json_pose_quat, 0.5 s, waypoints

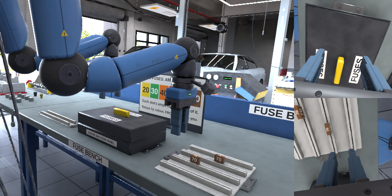R 407 -316 979, 0 0 -100, -100 -3 0, 24. L 444 56 1023, 0 0 -100, 100 3 0, 70. Base. Camera -115 -656 1176, 73 66 -18, 68 -73 5
{"right": {"position": [0.407, -0.316, 0.979], "rotation": [0.000, 0.719, -0.695, 0.001], "gripper": 0.024}, "left": {"position": [0.444, 0.056, 1.023], "rotation": [0.002, 0.696, 0.718, 0.000], "gripper": 0.070}, "base": [0.000, 0.000, 0.000]}

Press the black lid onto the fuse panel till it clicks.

{"done": true}
